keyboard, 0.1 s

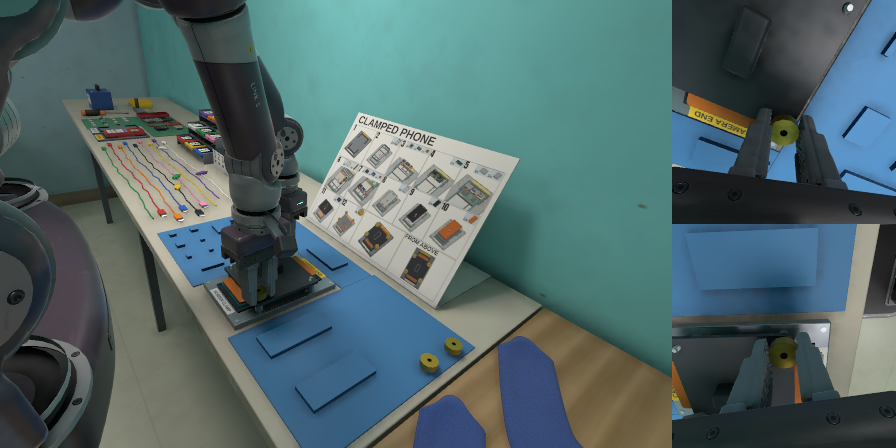R -98 373 473, 0 100 1, -68 0 -73, 26. L -84 374 621, 0 100 0, -81 0 59, 26. Base. Camera 421, 3 46 89, 100 -8 0

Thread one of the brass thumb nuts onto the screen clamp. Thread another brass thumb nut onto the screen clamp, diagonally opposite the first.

R> e12 x26 L> f1 e12 x26
